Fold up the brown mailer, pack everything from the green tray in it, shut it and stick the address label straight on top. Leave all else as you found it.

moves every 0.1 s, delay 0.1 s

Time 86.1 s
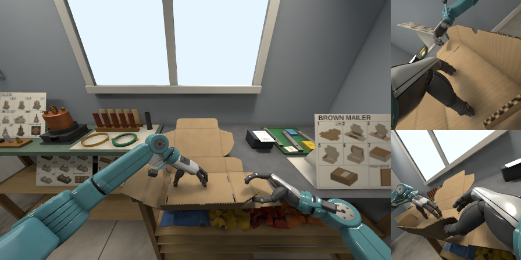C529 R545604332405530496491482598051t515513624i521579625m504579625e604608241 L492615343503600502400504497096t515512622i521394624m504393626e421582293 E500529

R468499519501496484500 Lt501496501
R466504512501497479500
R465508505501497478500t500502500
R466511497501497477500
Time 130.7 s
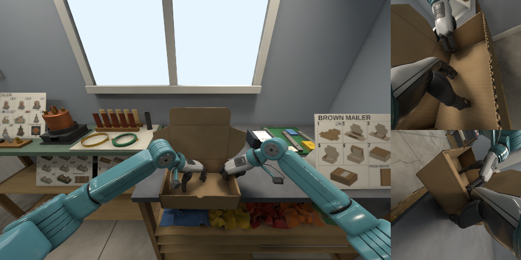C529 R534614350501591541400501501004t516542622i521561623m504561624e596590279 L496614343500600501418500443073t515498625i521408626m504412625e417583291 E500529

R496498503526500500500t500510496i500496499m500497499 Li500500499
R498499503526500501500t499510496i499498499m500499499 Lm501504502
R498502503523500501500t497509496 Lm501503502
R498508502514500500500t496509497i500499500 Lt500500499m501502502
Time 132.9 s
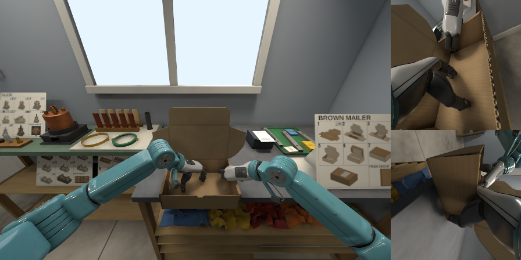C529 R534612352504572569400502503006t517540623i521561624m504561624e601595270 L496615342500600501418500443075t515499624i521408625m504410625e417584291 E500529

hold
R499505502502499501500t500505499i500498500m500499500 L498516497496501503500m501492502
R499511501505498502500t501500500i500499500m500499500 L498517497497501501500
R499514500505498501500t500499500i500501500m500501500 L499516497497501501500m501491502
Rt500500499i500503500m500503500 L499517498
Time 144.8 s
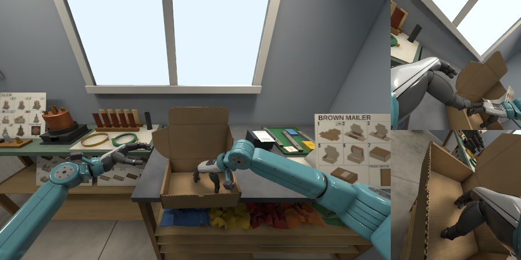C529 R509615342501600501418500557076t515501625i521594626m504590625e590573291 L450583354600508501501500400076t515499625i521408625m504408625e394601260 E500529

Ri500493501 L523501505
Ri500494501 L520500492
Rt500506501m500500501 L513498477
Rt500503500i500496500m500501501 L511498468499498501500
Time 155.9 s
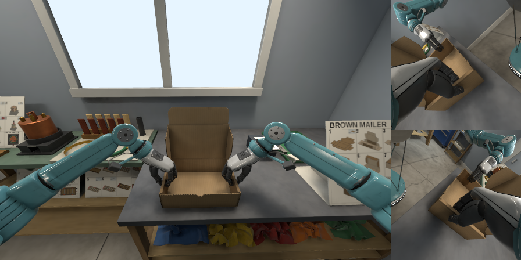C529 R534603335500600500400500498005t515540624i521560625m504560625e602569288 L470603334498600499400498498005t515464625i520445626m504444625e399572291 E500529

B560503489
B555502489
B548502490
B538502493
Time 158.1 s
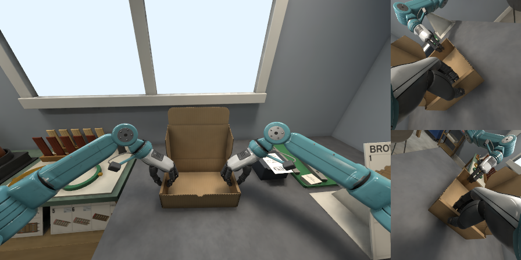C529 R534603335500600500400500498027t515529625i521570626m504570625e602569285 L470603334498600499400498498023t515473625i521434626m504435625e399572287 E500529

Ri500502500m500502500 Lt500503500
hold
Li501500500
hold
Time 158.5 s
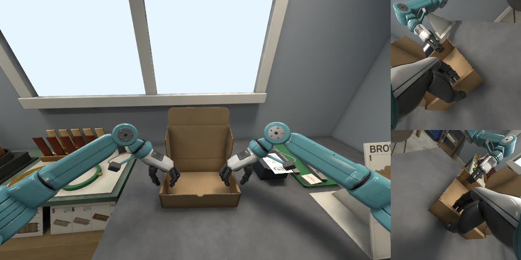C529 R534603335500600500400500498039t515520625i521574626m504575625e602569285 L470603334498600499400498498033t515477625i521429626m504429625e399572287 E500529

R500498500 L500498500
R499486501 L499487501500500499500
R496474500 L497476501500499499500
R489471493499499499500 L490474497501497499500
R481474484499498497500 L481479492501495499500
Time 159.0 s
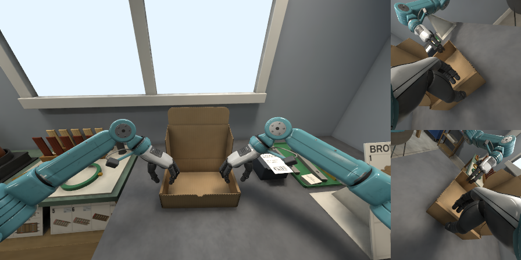C529 R533596335500600500400500498039t515520625i521574626m504575625e600565287 L469597334499600500400499497033t515477625i522429626m504429625e397569287 E500529

R473476475498496496500 L470485485500492499500
R469478470498496495500 L462489480499489500500
R466478466498496495500 L458490477499487500500
R465477466498496495500 L456490476500487500500
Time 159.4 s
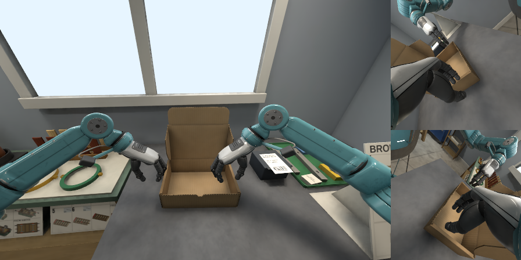C529 R522586324507600498400507493039t515520625i521574626m504575625e595561292 L456590327500600500401500484033t515477625i522429626m504429625e384567276 E500529

R465477466498495495500e475481515 L455491476500488500500
R465478465498495495500e473480514 L455490476499488500500
R466478465497496495500e469480514 L456490476499487500500
R466478465497496495500e466480513 L456490476500487500500
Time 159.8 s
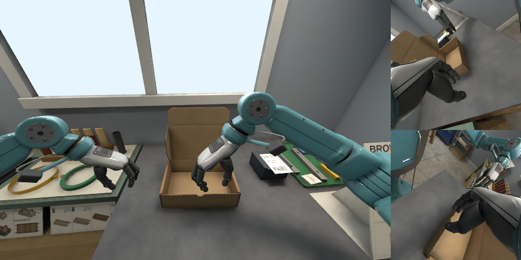C529 R507576309515599496402514486039t515520625i521574626m504575625e584553298 L437586317500600500406500466033t515477625i522429626m504429625e370561257 E500529

R465478466498496495500e463479511 L456491477499487500500
R465478466498496495500e461477508 L457490477499488500500
R466478467498496495500 L462491480500489500500
R469480469498496496500 L469493484500491501500
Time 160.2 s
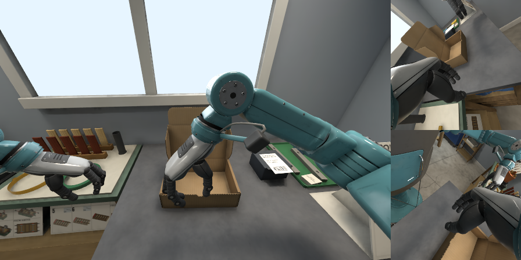C529 R493567295523597494404521480039t515520625i521574626m504575625e567543301 L419582307501600500414501449033t515477625i522429626m504429625e363549235 E500529

R472483472498496496500 L482496491
R477485477498497497500
R486491487
L500500500
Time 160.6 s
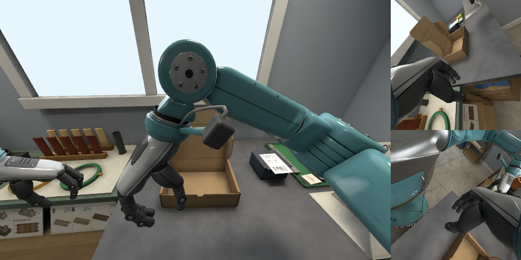C529 R483560284529596493407526475039t515520625i521574626m504575625e555537301 L412581304500600500417500444033t515477625i522429626m504429625e362546229 E500529

L500500500500499500500
R501500500
hold
R500500500 B500497499
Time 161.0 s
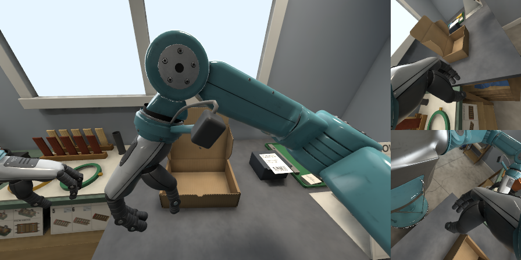C529 R482560283528596493407526475039t515520625i521574626m504575625e555537301 L412581304500600500418500443033t515477625i522429626m504429625e362545229 E500529

B501488494
B503475487
B505462481
B506452477
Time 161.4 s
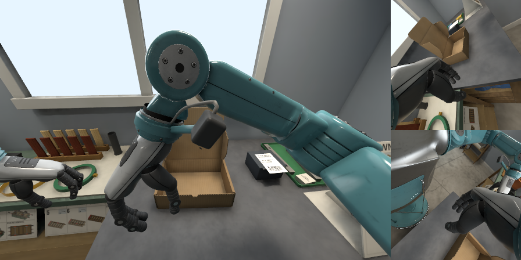C529 R482560283529596493407526475039t515520625i521574626m504575625e559537301 L412581304500600500418500443033t515477625i522429626m504429625e366545231 E500529

B507445473
B507441470
B508439469
B507440470
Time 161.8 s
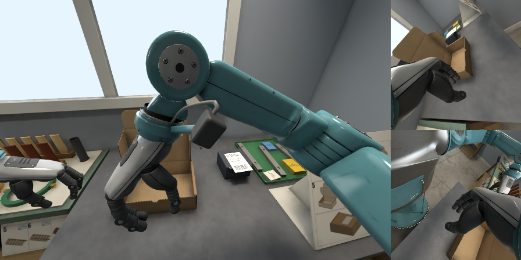C529 R482560283528596493407526475039t515520625i521574626m504575625e560537301 L412581304500600500418500443033t515477625i522429626m504429625e366545231 E500529

B507445473
B506452476
B505462481
B503473486
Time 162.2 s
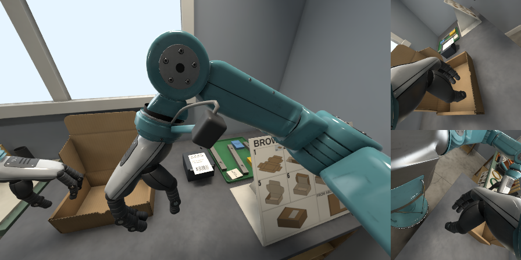C529 R482560283528596493407526475039t515520625i521574626m504575625e557537301 L412581304500600500418500443033t515477625i522429626m504429625e364545230 E500529

B502486493
B502494496
B506490494
B511479487
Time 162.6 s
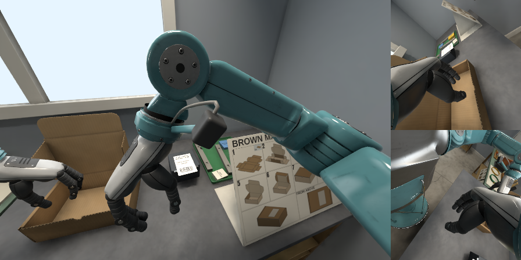C529 R482560283528596493407526475039t515520625i521574626m504575625e557537302 L412581304500600500418500443033t515477625i522429626m504429625e364545230 E500529

B517467479
B521457473
B525450469
B527446467
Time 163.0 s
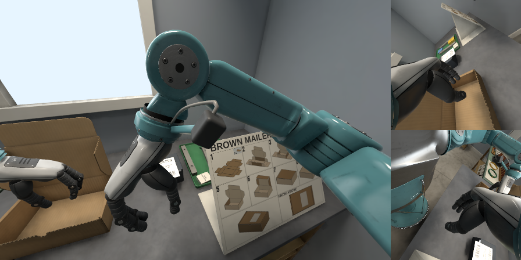C529 R482560283528596493407526475039t515520625i521574626m504575625e560537302 L412581304500600500418500443033t515477625i522429626m504429625e366545232 E500529

B527444466
B526445466
B525449468
B523455472
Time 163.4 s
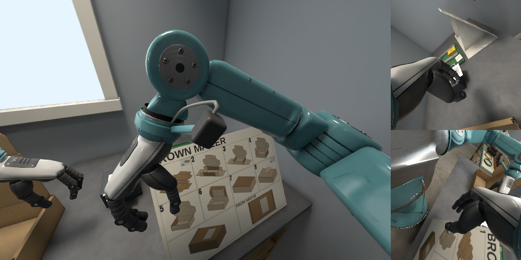C529 R482560283528596493407526475039t515520625i521574626m504575625e559537302 L412581304500600500418500443033t515477625i522429626m504429625e365545232 E500529

B519463477
B513473483
B508484490
hold
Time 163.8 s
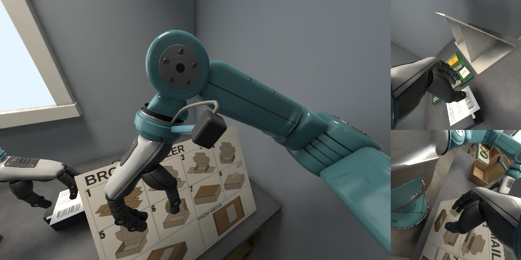C529 R482560283528596493407525475040t515520625i521574626m504575625e555537301 L412581304500600500418500443033t515477625i522429626m504429625e362545229 E500529

hold
hold
hold
hold
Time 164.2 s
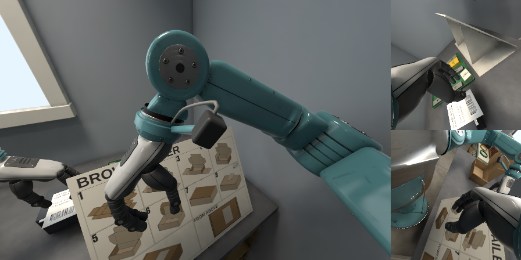C529 R482560283528596493407526475040t515520625i521574626m504575625e555537301 L412581304500600500418500443033t515477625i522429626m504429625e362545229 E500529

hold
hold
E504500
E522503
E552507
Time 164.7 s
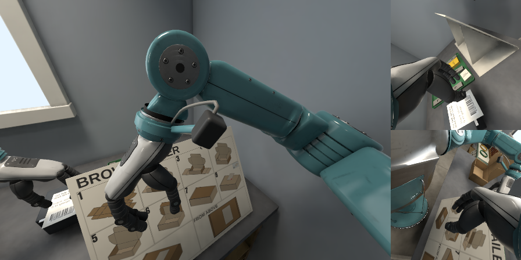C529 R483560284528596493406526476040t515520625i521574626m504575625e556537301 L413581305500600500417500444033t515477625i522429626m504429625e362545230 E501529

E586511
E614515
E629517
E629517
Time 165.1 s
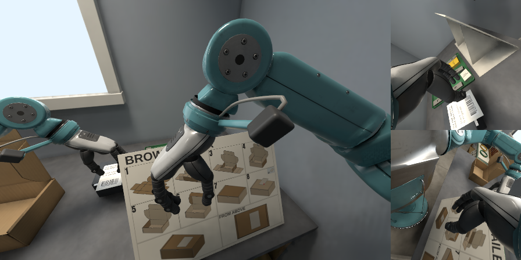C532 R503559286524596483404526512040t515520625i521574626m504575625e577536275 L446580331500600500402500479033t515477625i522429626m504429625e372544280 E522532

E613515
E584511
hold
hold
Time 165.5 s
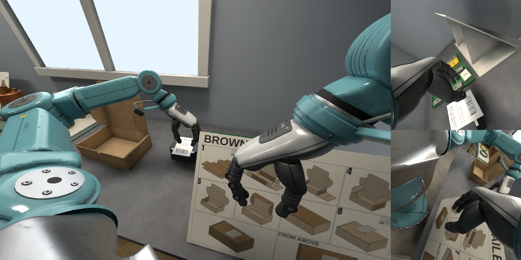C535 R528558277513596474420526554040t515520625i521574626m504575625e589535234 L497579344500600500403500525033t515477625i522429626m504429625e408543332 E549535

hold
hold
hold
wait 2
L517503503500502500500
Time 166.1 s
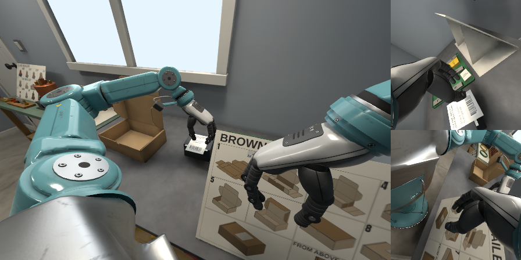C536 R530557276512596474422526557040t515520625i521574626m504575625e589535230 L502579344500600500404500529033t515477625i522429626m504429625e412543336 E551535

L535506506500504500500
L548509508500505500500
L553510509500505500500
L556510509500505500500
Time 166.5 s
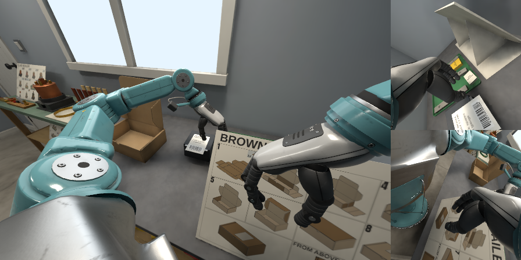C536 R530557276512596474422526557040t515520625i521574626m504575625e589535230 L517581346500600500406500535033t515477625i522429626m504429625e433557346 E551535

L557510509501506500500
L557510509501506500500e561511506
L555510509501506499500e557505501
L548513509501505499500
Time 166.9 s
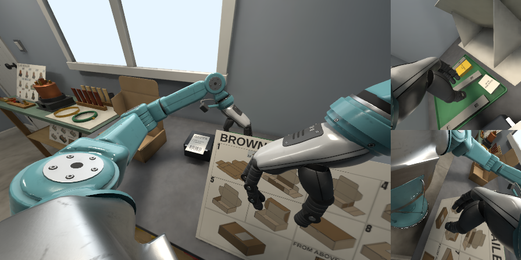C536 R530557276512596474422526557040t515520625i521574626m504575625e589535230 L541585350499600499410500543033t515477625i522429626m504429625e459563349 E551535

L539517507501504499500
L524524505
L511528503
L502520501
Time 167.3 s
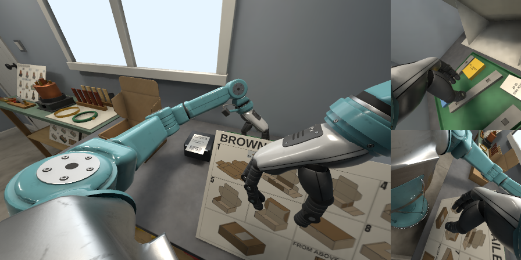C536 R530558276512596474422526557040t515520625i521574626m504575625e589535230 L555594353500600500412500547033t515477625i522429626m504429625e470566347 E551535

L500508500500500500500
hold
hold
hold
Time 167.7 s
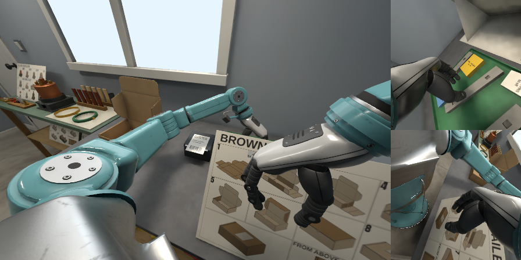C536 R530558276512596474422526557040t515520625i521574626m504575625e589535230 L555597353500600500412500547033t515477625i522429626m504429625e470567347 E551535

hold
hold
hold
L499499501
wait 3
Le498495502
Le495487505
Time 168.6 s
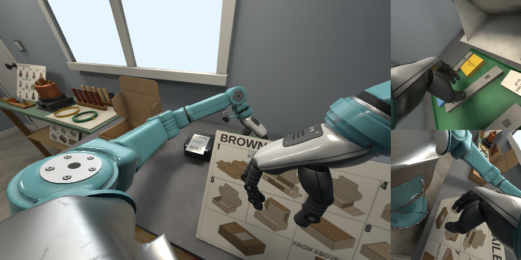C536 R530558276512596474422526557040t515520625i521574626m504575625e589535230 L555597353500600500412500547033t515477625i522429626m504429625e470566347 E551535

L500500500e494481506
Le494479505
Le495479504
Le496480503
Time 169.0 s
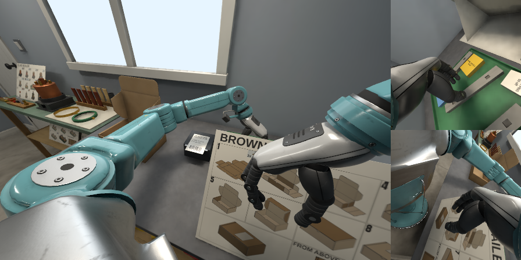C536 R530557276512596474422526557040t515520625i521574626m504575625e589535230 L555597353500600500412500547033t515477625i522429626m504429625e467558349 E551535

Le498480503
Le498480502
Le499481501
Le498481500
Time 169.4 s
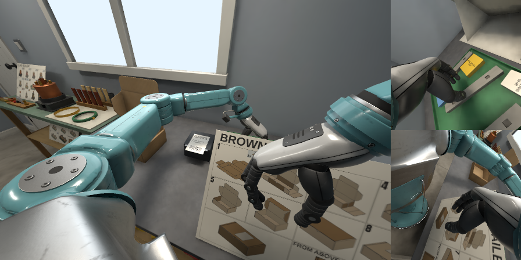C536 R530557276512596474422526557040t515520625i521574626m504575625e589535230 L555597353500600500412500547033t515477625i522429626m504429625e466550350 E551535

L500500500e500484500
Le500491500
hold
hold
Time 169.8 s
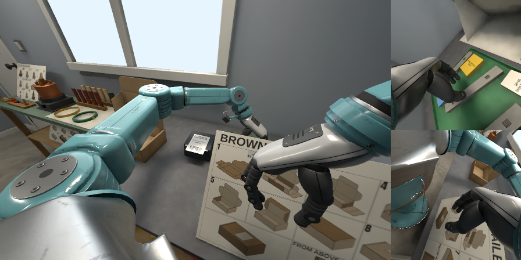C536 R530558276512596474422526557040t515520625i521574626m504575625e589535230 L555597353500600500412500547033t515477625i522429626m504429625e466545350 E551535

hold
L499517499500501500500
L498533498
L498533499
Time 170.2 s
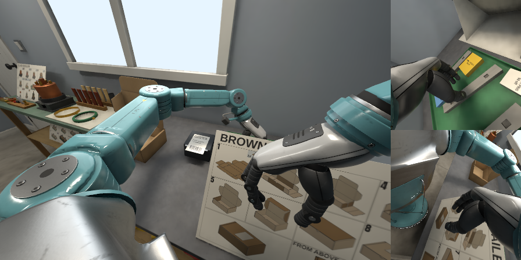C536 R530558276512596474422526557040t515520625i521574626m504575625e589535230 L555604352500600500412500548033t515477625i522429626m504429625e467549350 E551535

L499522500
L500514500
L500511500
L501506500
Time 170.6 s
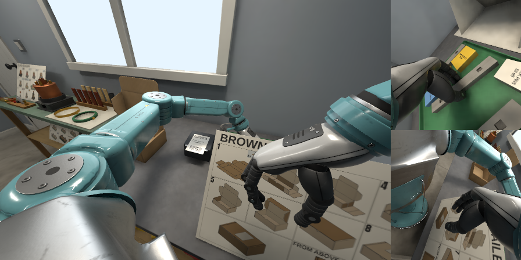C536 R530558276512596474422526557040t515520625i521574626m504575625e589535230 L555611352500600500412500548033t515477625i522429626m504429625e467552350 E551535

hold
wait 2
Lt500494500i500507500m500505500
hold
Lt500494500i500507500m500505500
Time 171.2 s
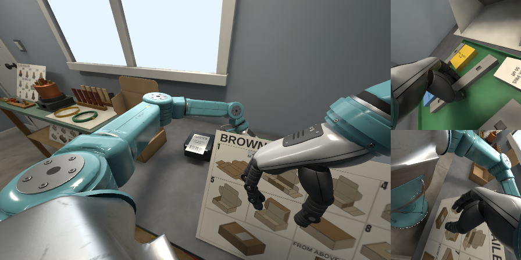C536 R530558276512596474422526557040t515520625i521574626m504575625e589535230 L555612352500600500412500548028t515475625i522432626m504432625e467552350 E551535

Lt500494500i500507500m500505500
Lt500499499i500502499m500505500
Lt501494498i499506498m501502499
Lt502481494i499513496m501504498
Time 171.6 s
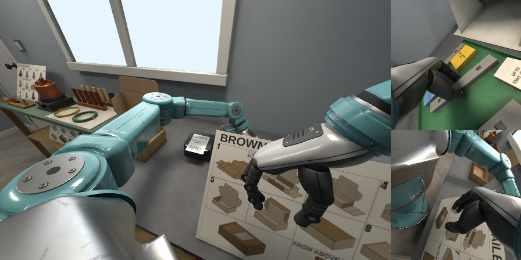C536 R530558276512596474422526557040t515520625i521574626m504575625e589535230 L555612352500600500412500548022t515473625i522436626m504436626e467552350 E551535

Lt503469488i499520492m501507496
Lt504466486i499522491m500510496
hold
Lt505468487
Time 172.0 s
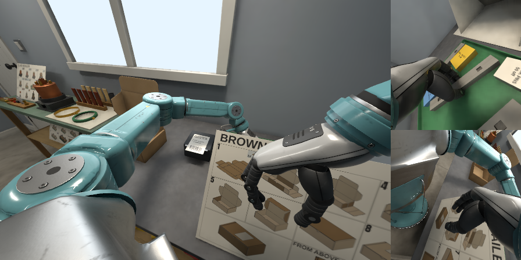C536 R530558276512596474422526557040t515520625i521574626m504575625e589535230 L555612352500600500412500548019t514471624i523438626m504436625e467552350 E551535

hold
hold
L500482500
L500464500e497482501
L499453500e496477501
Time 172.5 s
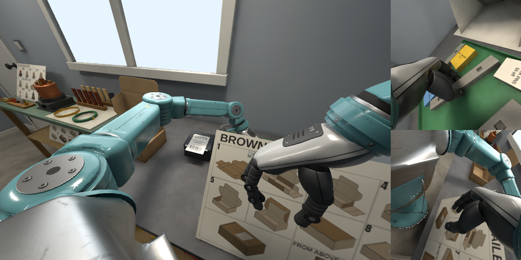C536 R530558276512596474422526557040t515520625i521574626m504575625e589535230 L555607352500600500412500548019t514471624i523438626m504436625e466549350 E551535

L495455500e495480501
L486465502500499500500e485486501
L474478503500497500500e472491501
L460489504500494500500e457496500
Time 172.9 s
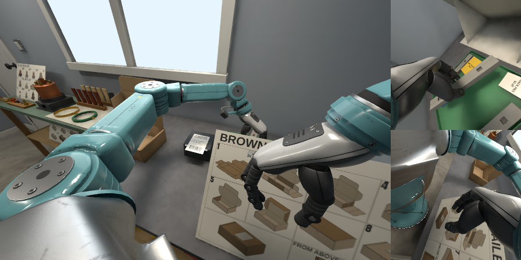C536 R530557276512596474422526557040t515520625i521574626m504575625e589535230 L551591353500600500411500547019t514471624i523438626m504436625e459542350 E551535

L450496505500493500500e447499497
L444498507500493500500
L443498506499493501500
L443498506499493501500
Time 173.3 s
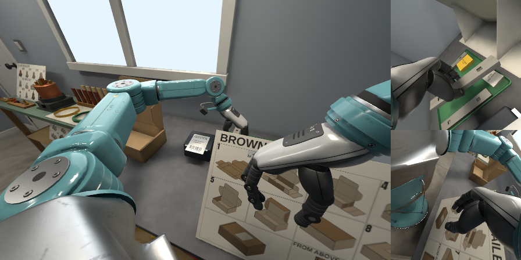C536 R530557276512596474422526557040t515520625i521574626m504575625e589535230 L530589355501600501407500537019t514471624i523438626m504436625e436543348 E551535

L443498505500492500500t506468487i497522491
L442498502500491500500
L443498498499490501500
L444499493499489501500
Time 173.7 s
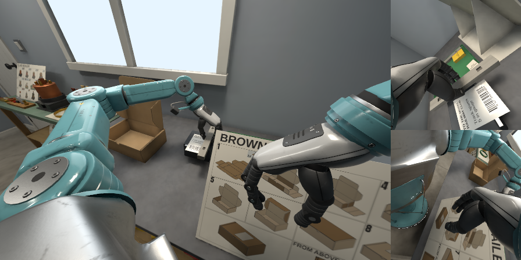C536 R530557276512596474422526557040t515520625i521574626m504575625e589535230 L505588356501600501403501525019t515471624i522438626m504436625e414547337 E551535

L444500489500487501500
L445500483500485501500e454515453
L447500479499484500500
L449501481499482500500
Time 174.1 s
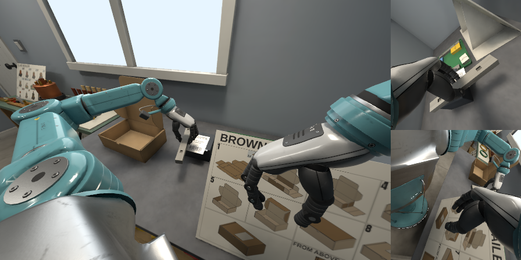C536 R530558276512596474422526557040t515520625i521574626m504575625e589535230 L482588350500600501400500506019t515471624i522438626m504436625e395553317 E551535

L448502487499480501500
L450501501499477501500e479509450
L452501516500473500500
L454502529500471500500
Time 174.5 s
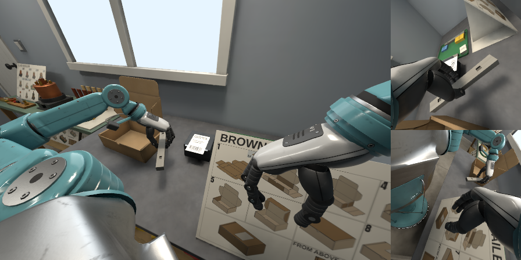C536 R530558276512596474422526557040t515520625i521574626m504575625e589535230 L461588348500600500403500474019t515471624i522438626m504436625e385556296 E551535

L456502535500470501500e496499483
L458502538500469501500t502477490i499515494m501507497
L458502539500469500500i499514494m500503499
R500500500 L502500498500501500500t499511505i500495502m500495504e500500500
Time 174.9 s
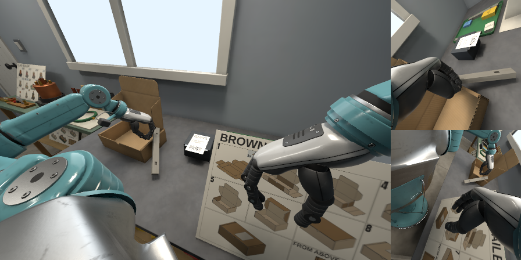C536 R530557276512596474422526557040t515520625i521574626m504575625e589535230 L442589362500600500424500435000t516454620i522447623m505446621e383554290 E551535

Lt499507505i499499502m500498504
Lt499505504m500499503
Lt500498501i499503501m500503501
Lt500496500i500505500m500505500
